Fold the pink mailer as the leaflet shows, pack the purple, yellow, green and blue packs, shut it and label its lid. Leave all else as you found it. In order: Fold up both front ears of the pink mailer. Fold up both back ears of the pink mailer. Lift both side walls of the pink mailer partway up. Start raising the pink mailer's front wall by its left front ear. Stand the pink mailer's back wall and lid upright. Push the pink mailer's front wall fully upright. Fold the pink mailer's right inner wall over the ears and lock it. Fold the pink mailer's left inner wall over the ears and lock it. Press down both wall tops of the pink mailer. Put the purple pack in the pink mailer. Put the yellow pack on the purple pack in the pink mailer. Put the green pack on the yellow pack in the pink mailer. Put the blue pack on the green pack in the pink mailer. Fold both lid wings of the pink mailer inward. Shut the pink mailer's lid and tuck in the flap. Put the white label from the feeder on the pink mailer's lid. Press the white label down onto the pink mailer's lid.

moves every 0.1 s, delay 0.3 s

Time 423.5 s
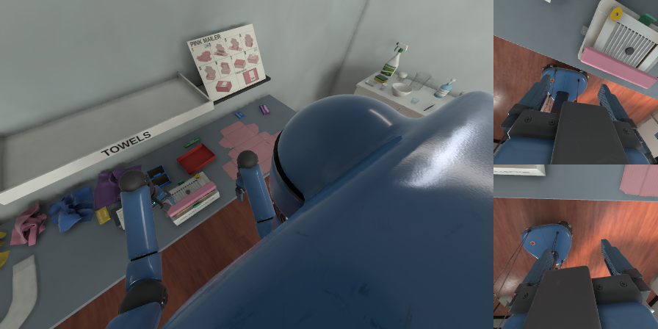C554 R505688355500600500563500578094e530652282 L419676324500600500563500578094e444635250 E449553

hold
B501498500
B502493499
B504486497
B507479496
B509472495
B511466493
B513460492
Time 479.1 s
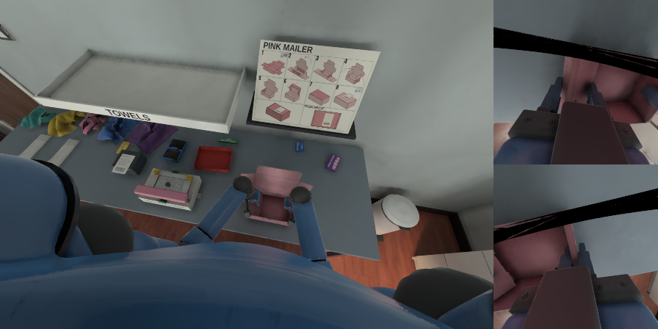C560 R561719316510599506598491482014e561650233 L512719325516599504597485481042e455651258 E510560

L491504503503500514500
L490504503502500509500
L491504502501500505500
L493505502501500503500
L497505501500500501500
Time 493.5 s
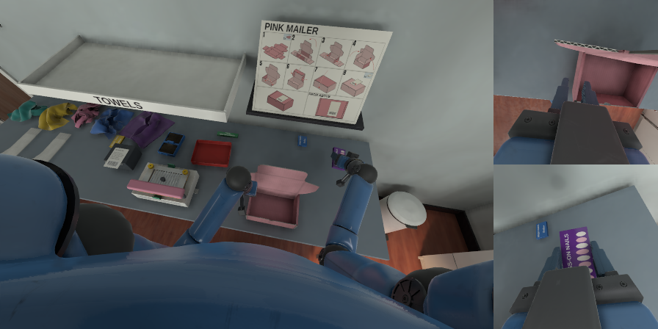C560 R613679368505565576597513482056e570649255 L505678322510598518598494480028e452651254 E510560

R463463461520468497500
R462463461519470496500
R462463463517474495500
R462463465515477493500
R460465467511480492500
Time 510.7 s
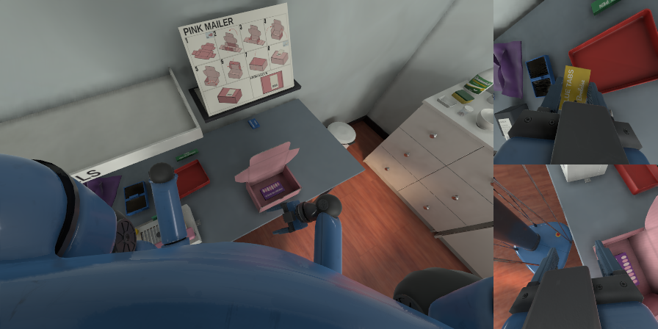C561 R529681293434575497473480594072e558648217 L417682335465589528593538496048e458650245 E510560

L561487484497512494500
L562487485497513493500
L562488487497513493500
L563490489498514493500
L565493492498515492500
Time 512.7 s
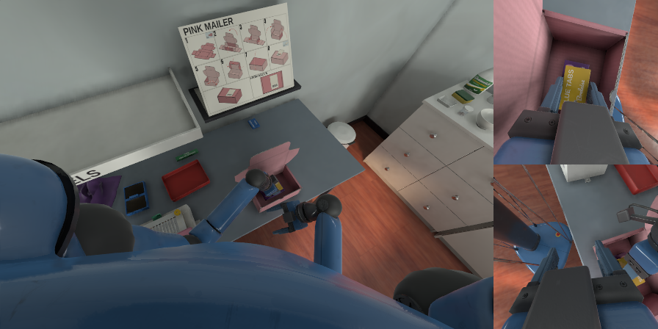C561 R529681293434575497473480594072e558648216 L538701337543588523547500412048e460650263 E510560

hold
hold
hold
hold
hold
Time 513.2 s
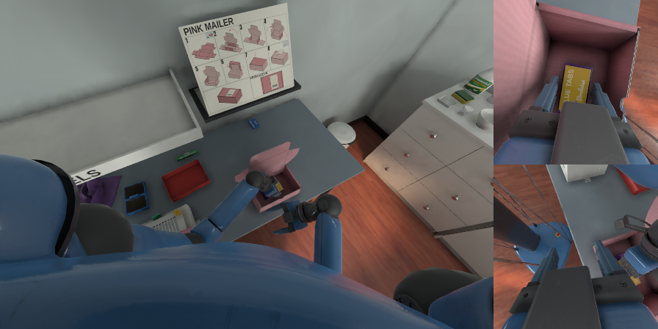C561 R529681293434575497473480594072e558648217 L539706339545587523546500411064e461650265 E510560

L499493499500500500484
L496486497
L485478491500500498500
L473472484500500496500
L462470479501501495500
L454471476501501495500
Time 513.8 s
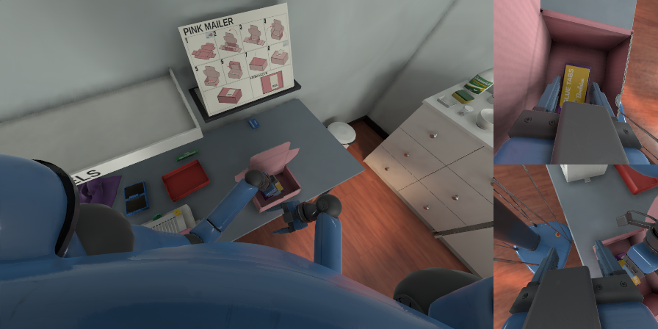C561 R529681293434575497473480594072e558648217 L537701338545586523546500411050e460650264 E510560

L451471475501500494500
L450471478501500493500
L449472483501500493500
L449473488501501494500
L449478499501501495500
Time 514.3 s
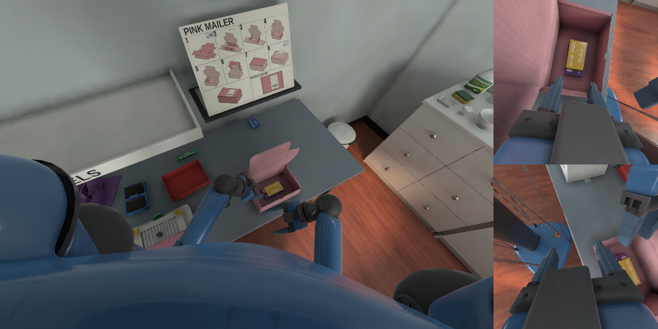C561 R529681293434575497473480594072e558648217 L514685326554581524545497411048e448650244 E510560

L449484512500500496500
L453494527
L457503539
L461511547499500502500
L464516550498499504500
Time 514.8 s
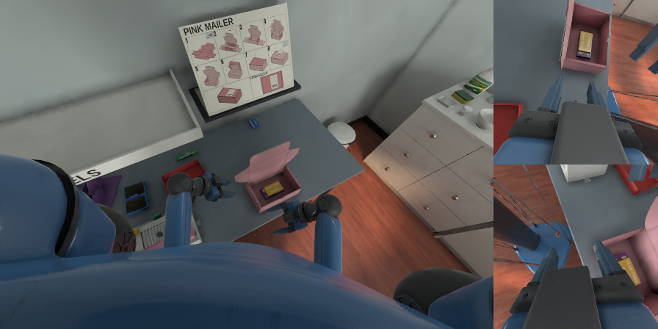C560 R529681293434575497473480594072e558648217 L486673326562575525544494410048e455647232 E510560

L465519550498499506500
L465521549498499507500
L463521547498499508500
L461521546498499508500
L459521544498499508500
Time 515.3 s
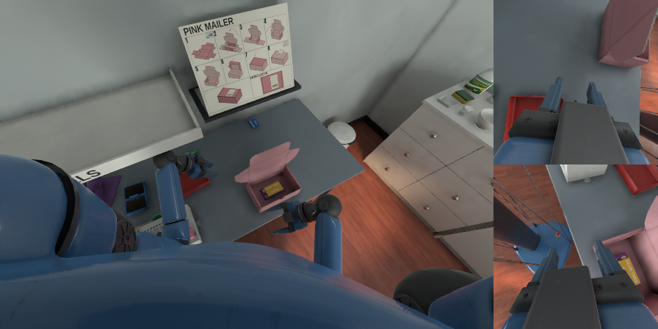C561 R529681293434575497473480594072e558648216 L465681351557579523545494411048e454651259 E510560

L456521542498499509500
L453520539498499509500
L452519537499499509500
L455516532499499509500
L459513526498499508500
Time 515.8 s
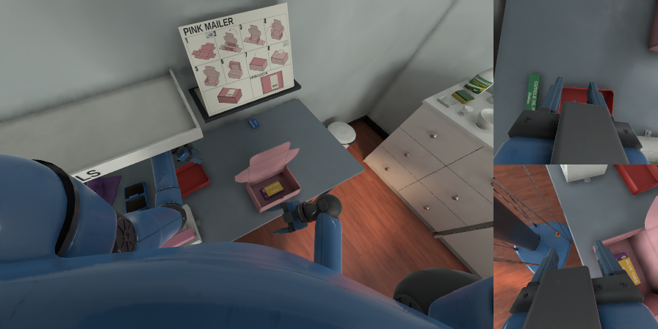C561 R529681293434575497473480594072e558648216 L443693375545587520546496411048e444645286 E510560

L473509517499499506500
L487504508
L495501502
hold
hold
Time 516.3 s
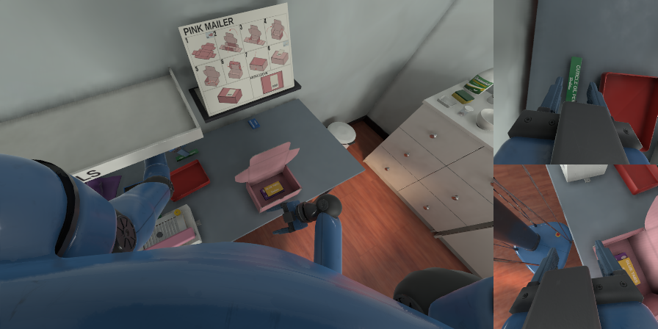C561 R529681293434575497473481594072e558648216 L423700389534592517547499412048e434634305 E510560

hold
L502506501
L504513501500499500500
L506518502500498500500
L506521502500498500500
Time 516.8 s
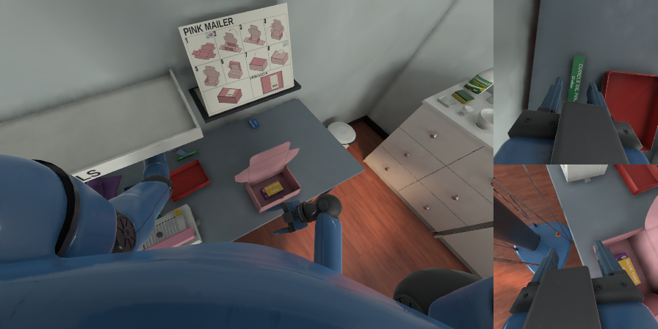C561 R529681293434575497473480594072e558648217 L422700389533593518548500412048e433633306 E510560

L505516502
L503509502500500500471
L502504501
hold
L500500499
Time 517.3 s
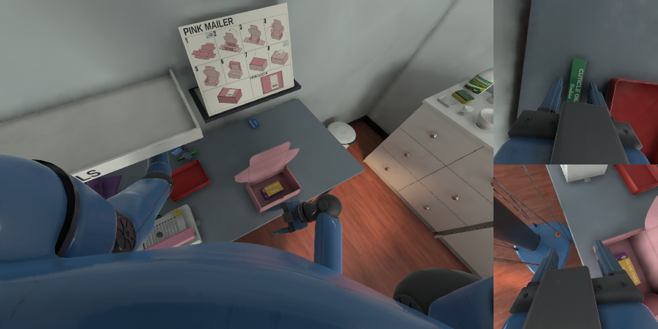C561 R529681293434575497473480594072e558648217 L425710390533593519550500413048e434632308 E510560

hold
hold
hold
hold
L500499500
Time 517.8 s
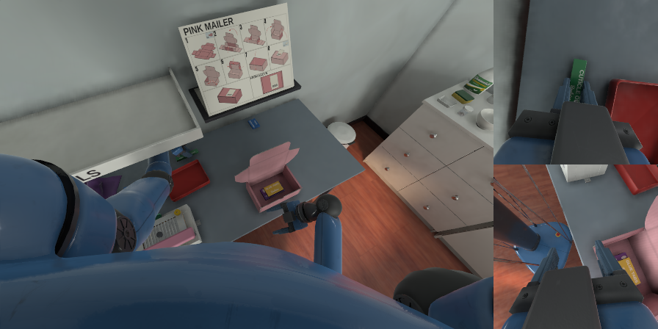C561 R529681293434575497473480594072e558648217 L425710391533593519549500413023e433631309 E510560

L498494499
L496488498
L493481496
L492477495
L494482496
L497490498
L499496500
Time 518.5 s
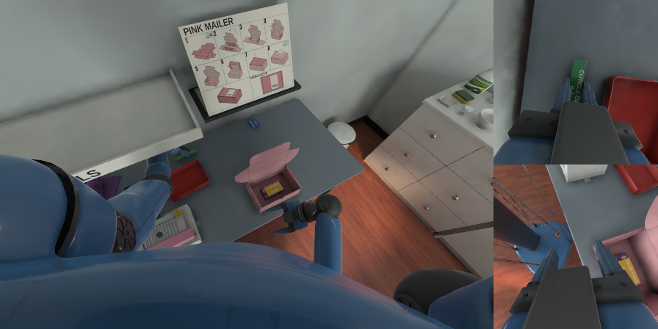C561 R529681293434575497473481594072e558648216 L423705390533593519549500413023e434633306 E510560

hold
hold
hold
L507495493
L516491485501500501500
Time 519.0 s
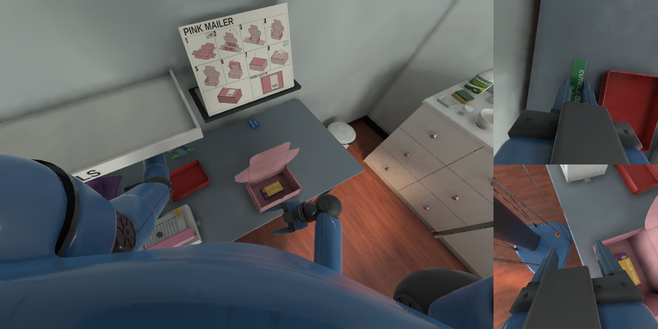C561 R529681293434575497473480594072e558648217 L421700388533593518549500413023e433634305 E510560

L528487475
L537484466501500501500
L541486460502500501500
L541489457
L541493455501501500500
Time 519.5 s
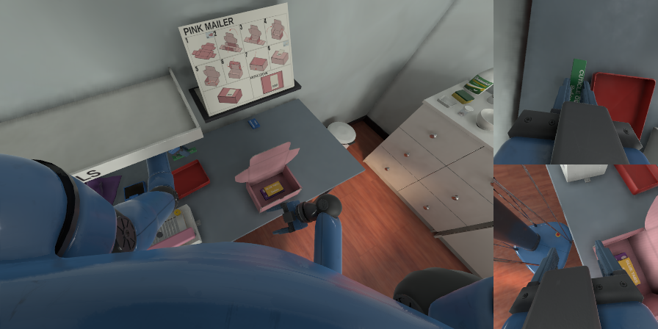C561 R529681293434575497473481594072e558648216 L428696382532593519550501413023e439640296 E510560

L540498454501502500500
L539503453501502500500
L539505453501501500500
L538507452501501501500
L537508452501502501500
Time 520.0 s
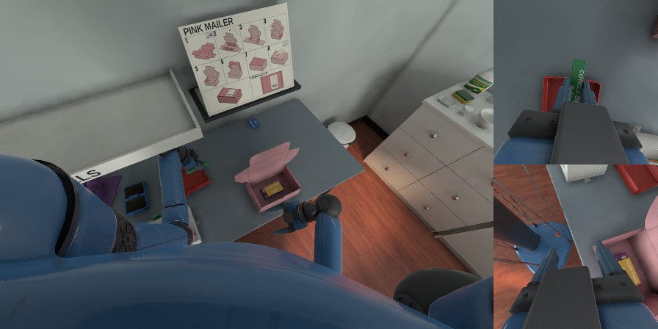C561 R529681293434575497473481594072e558648217 L451691359530593522549505413023e451650269 E510560

L539506454
L541502458500502500500
L544494466
L548485476500502499500
L551477489499502498500
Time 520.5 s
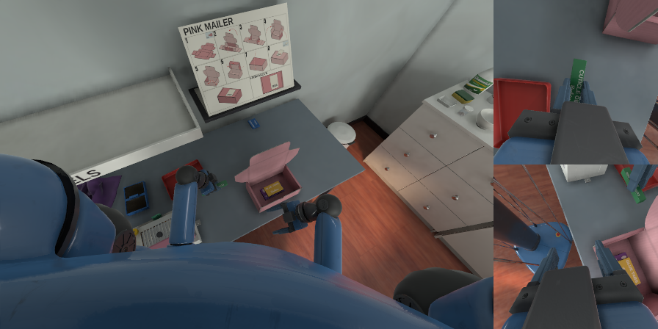C561 R529681293434575497473480594072e558648217 L472695333529593523547508412023e454649240 E510560

L553473499
L555474508498501499500
L557479514498501499500
L557490519498500498500
L555502521498499498500
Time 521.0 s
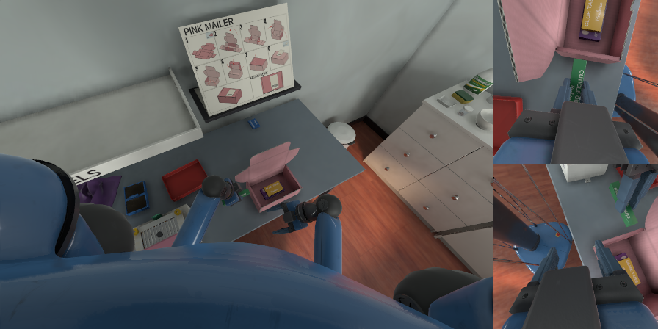C560 R529681293434575497473480594072e558648217 L499686322530593522544507411023e446649240 E510560

L549518522498499498500
L541531523498499498500
L530538521
L521539516499499499500
L511532510
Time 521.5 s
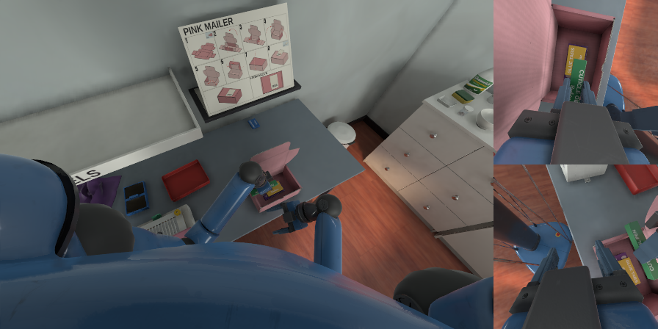C561 R529681293434575497473480594072e557648217 L529684332532593519545503410023e459650262 E510560

L504522505500500499515
L501512502
L500505501
L499502500
hold
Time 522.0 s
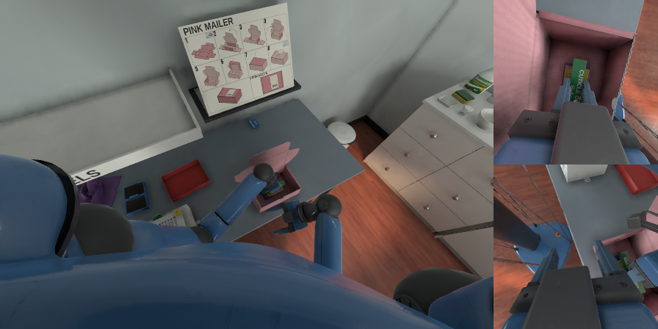C561 R529681293434575497473480594072e558648216 L539702339533593517546500411023e466649269 E510560

hold
hold
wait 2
R499500492 L500495499
R497500483 L499489497500501500500
R495499472 L497480490500503500500
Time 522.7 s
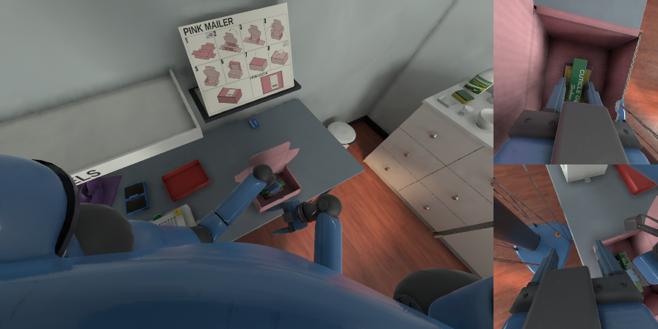C561 R529681293434575497473480594072e558648217 L539704339533593517546500411038e466649269 E510560

R494499465 L494472483501506499500
R494500469 L491466473502511498500
R495500477 L488463465502517498500
R498500489 L488462461503523497500
R500500497 L488463460504527497500
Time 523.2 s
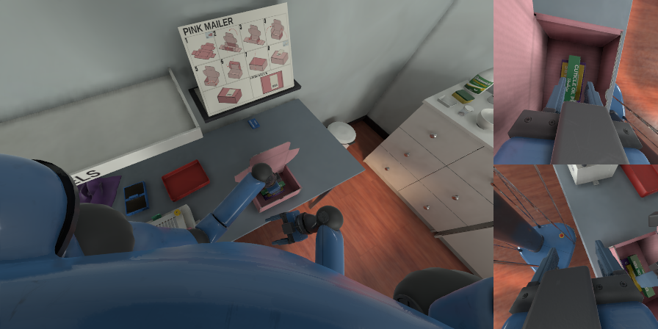C561 R527681282434575497473480594072e556644205 L538695335535592516541500409038e464650266 E510560

L489463459505527497500
L490464457505526496500
L491467458504523497500
L492471461503519498500
L495479471502514498500
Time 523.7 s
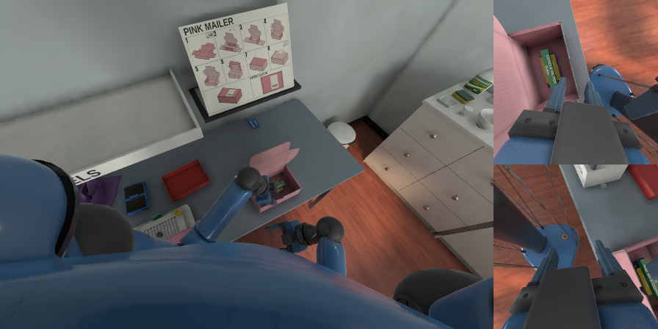C561 R526681276434575497473480594072e556641198 L531674314544589506500507400038e454651256 E510560

L497487482501508499500
L499494491500504500500
hold
hold
hold
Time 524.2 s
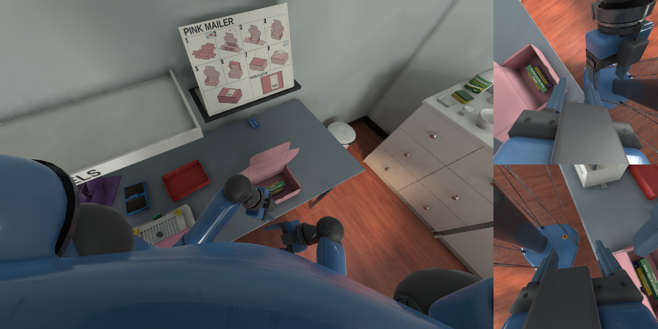C560 R526681276434575497473480594072e556641199 L528661296549587497470514406038e449650251 E510560

B501496506
B503489515
B505481526
L503500501 B506474536
B508467545
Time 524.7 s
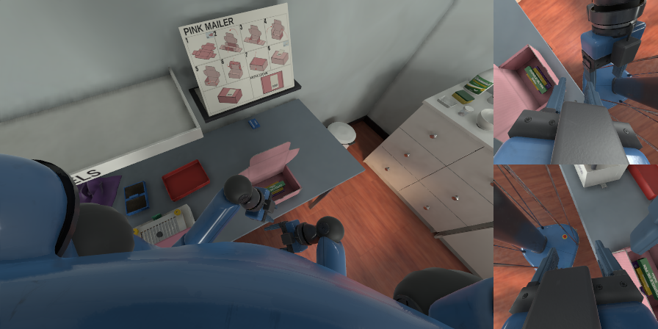C561 R527681276434575497473480594072e556641199 L528660295548587496469513406038e449650251 E510560

R502500500 L502500500500500500500 B511461554
B513457561
B514453567
B515450572
B516447576
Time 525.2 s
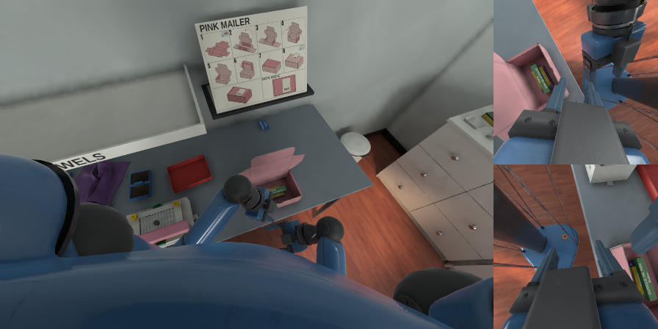C560 R526681276434575497473480594072e556641199 L528660296549587497469513406038e449650252 E510560

B516446577
B516446577
B516447576
B516448574
B515451570
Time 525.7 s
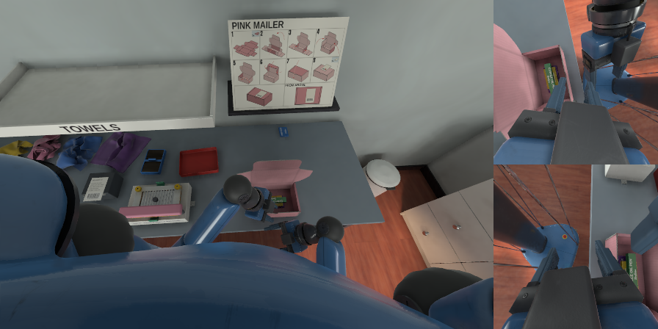C560 R526681276434575497473480594072e556641199 L527660295549587496469513406038e449650251 E510560

B513455564
B511461556
B509466549
B507472540
B505478531
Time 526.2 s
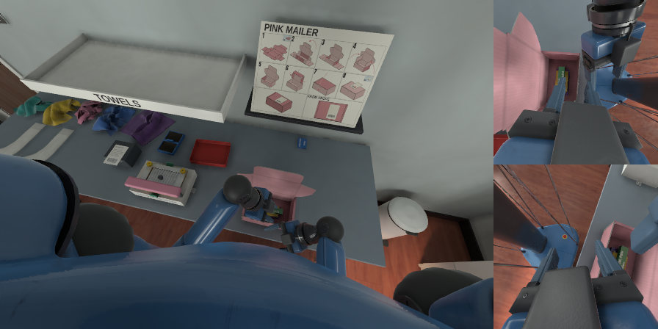C561 R526681276433575497473480594072e555641199 L527660295548587496469513406038e448650251 E510560

B504486520
B502493510
hold
hold
hold
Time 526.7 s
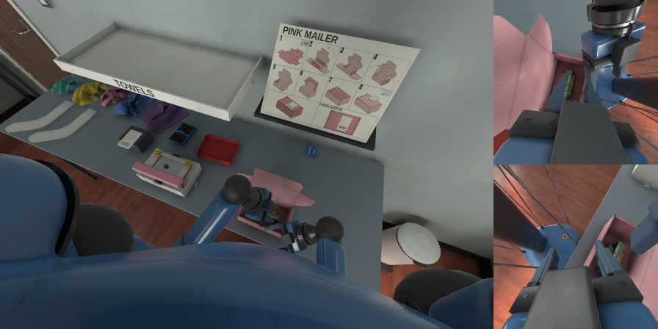C561 R526681276433575497473480594072e555641199 L527660295548587496469513406038e448650251 E510560

hold
hold
R512505499500503495500 L492505503
R524510498500506488500 L480511506
R540512499500511479500 L466517510
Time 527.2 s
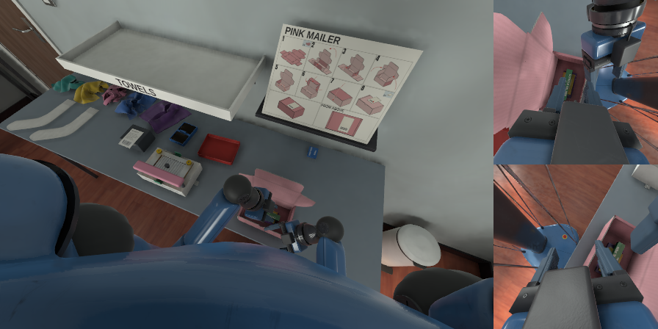C561 R527681276434575497473480594072e556641199 L528660295549587496469513406038e449650251 E510560

R555512503500517472500 L454523514
R562507512501521471500 L449527516
R563500522502523474500 L449529516
R559497532503525481500 L450528517
R554497539504525487500 L451527516
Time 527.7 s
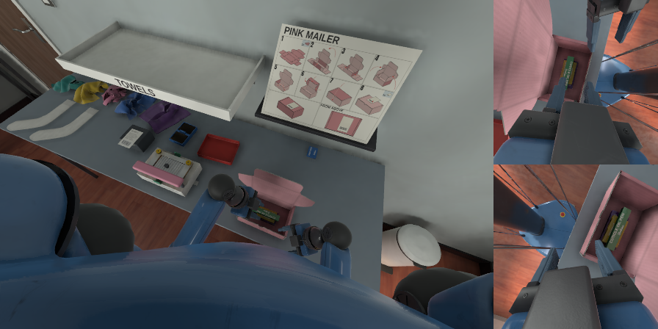C561 R543686276458591506485487598072e551639195 L513668300549587496469513406038e444649241 E510560

R549501544505525493500 L459523513
R544504547506525499500 L470517510
R540508550508525504500 L483509506
R536510553510526507500 L494503502
R531510555511528510500
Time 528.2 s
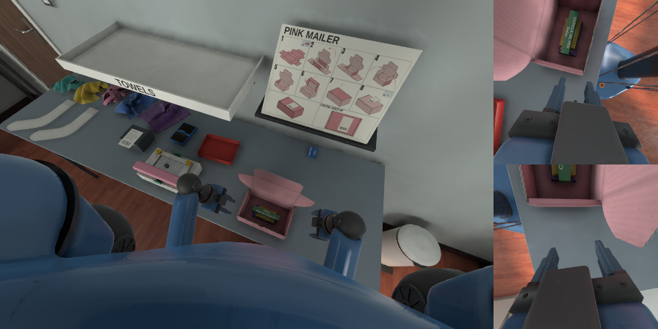C561 R574686294494597522525481595072e548645208 L487682308549587496469513406038e452647232 E510560

R525509558512530512500 L500500500
R518506561513532513500
R511503563513532514500
R506501564511531514500
R502500564509530512500
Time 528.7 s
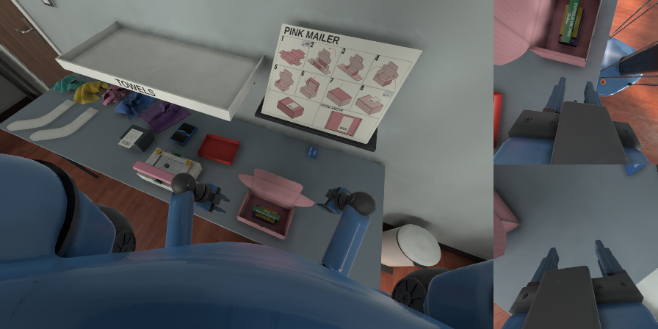C561 R592691323495591541572475565072e556650230 L482685309549587497469513406038e454647232 E510560

R499501564508528510500
R497504563506526509500
R498509562505524508500
R499513560503522506500
R500514553502519505500
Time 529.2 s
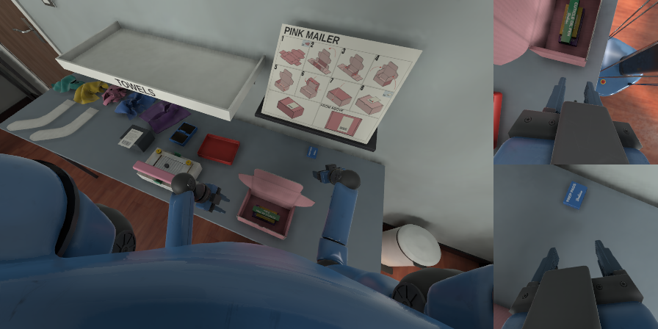C561 R595693358504582558599488510072e564650249 L482685309548587497469513406038e454647232 E510560

R501513543502515504500
R500509527501509502500
R499504512
R499501504500501501500
hold
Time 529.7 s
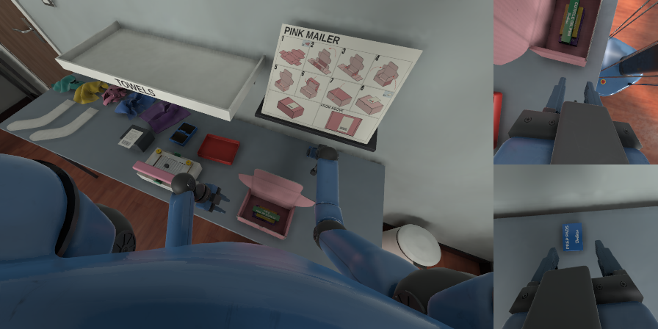C561 R595700387518580557596499472072e568642276 L482685309548587497469513406038e454647232 E510560

hold
hold
hold
hold
R501505503500501500500
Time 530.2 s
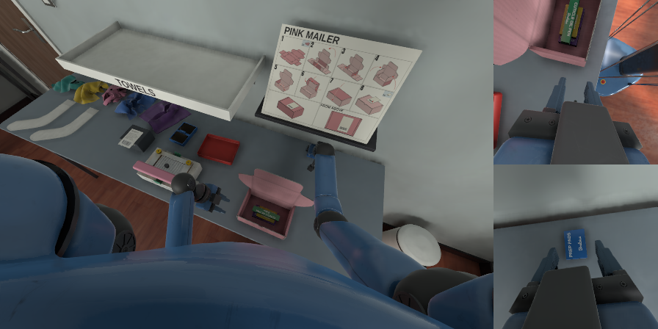C561 R595701391519580557595500468072e569640280 L482685309548587497469513406038e454647233 E510560

R502511508500503500500
R503515513500503500500
R504518515500503500500
R503514511
R502508506500501500473
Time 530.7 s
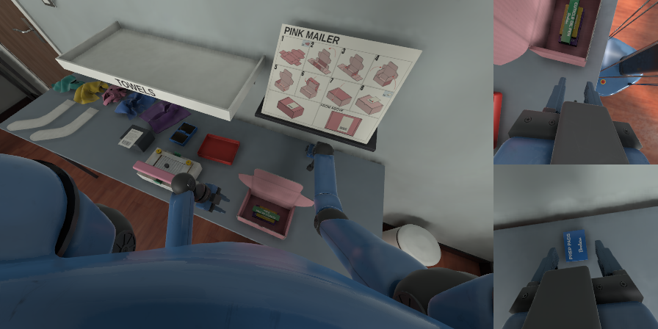C560 R596703393520580556594500466072e569639283 L482685309548587497469513406038e454647233 E510560

hold
hold
hold
hold
R500501500
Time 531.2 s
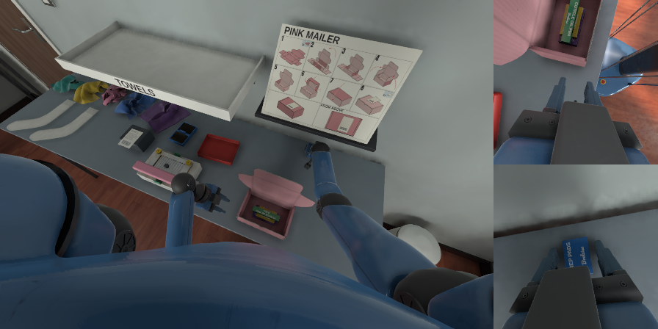C561 R597710398522580556593500463072e570633292 L482685309548587496469513406038e454647232 E510560

R500500499
R499496496
R497490493
R495483490
R495481487
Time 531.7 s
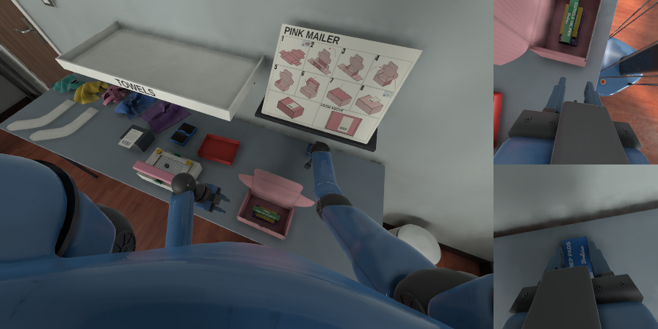C561 R597710397522580556593500463048e570633291 L482685309549587497469513406038e454647232 E510560

R496485489
R497491494
R499496498
R500499500
hold
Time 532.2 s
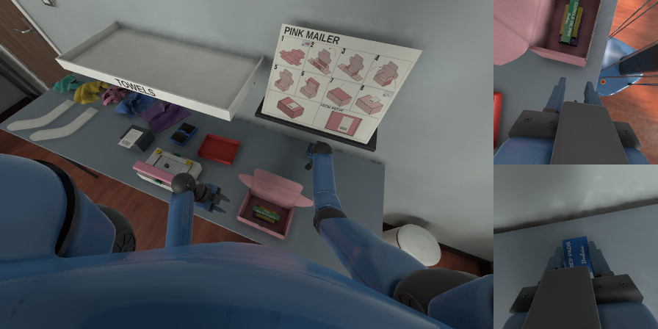C561 R595702392522580556593500463048e568639282 L482685309549587497469513406038e454647233 E510560

hold
R507497492501499500500
R515493483
R525491470502498501500
R531488459502497501500
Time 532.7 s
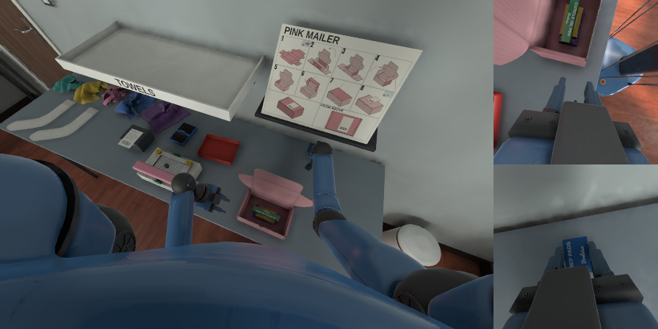C561 R595701391522580556593500463048e568640281 L482685309548587496469513406038e454647232 E510560

R529488449501496500500
R523488445499496499500
R513489442496495497500
R502489441492493495500
R490489440486489493500
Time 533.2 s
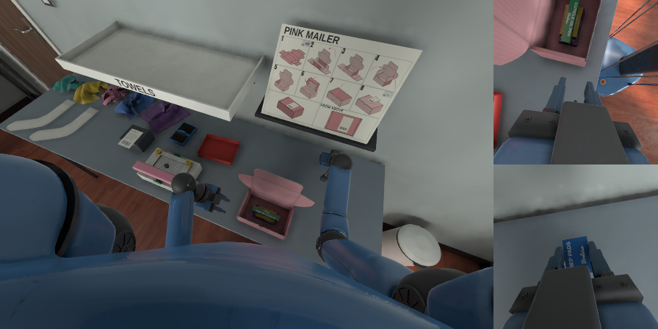C561 R608696373518579559595502468048e569647263 L482685309549587496469513406038e454647232 E510560

R481488441482483491500
R476488442480476490500
R473488443479470491500
R470490444481467493500
R466492446484466497500
